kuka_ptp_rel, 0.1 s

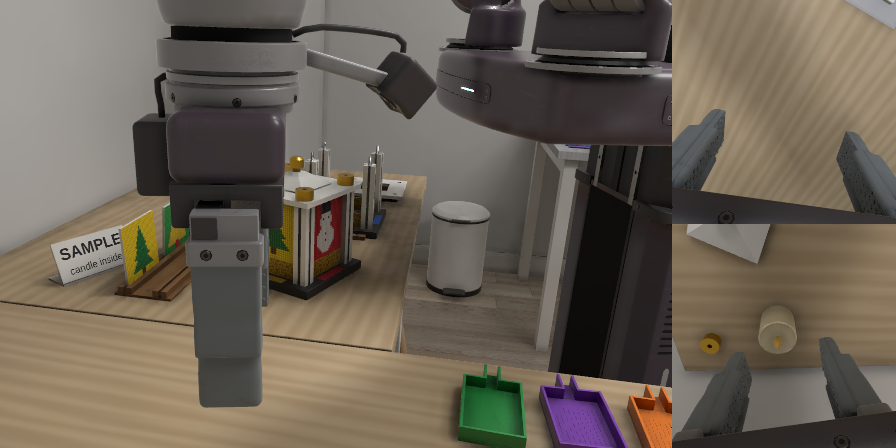R joints 32 70 0 61 6 41 -31, 551 -474 87, 15 -1 -99, 9 100 1, 58. L joints 43 55 -12 98 0 38 -43, 398 502 155, 0 0 -100, 0 100 0, 94. Torso joints 766. Base. Camera 372 800 314, -8 -94 -32, -100 8 3

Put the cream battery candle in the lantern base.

; hold
